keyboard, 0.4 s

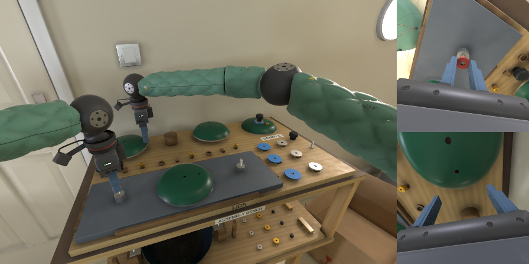R -243 367 683, 0 100 0, -28 0 96, 90. L -244 355 376, 0 100 0, -52 0 86, 24. Base. Camera 455, -2 47 88, 100 4 0

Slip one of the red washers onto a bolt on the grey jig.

L> f5 x2
